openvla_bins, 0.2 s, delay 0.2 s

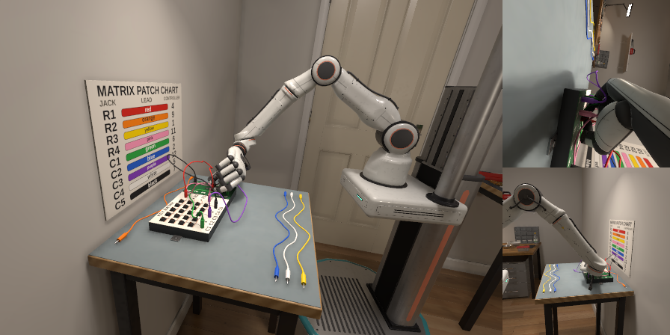R -144 79 832, -76 58 -29, 51 25 -82, 0, tips 19 54 155, 26 77 159, 9 65 89, -14 61 79, -32 60 72. Base. Camera 413, 9 -94 -34

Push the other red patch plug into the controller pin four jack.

130 112 124 129 128 129 75 126 104 136 125 151 136 128 128 130 128 127 131 128 128 131 128 128 128
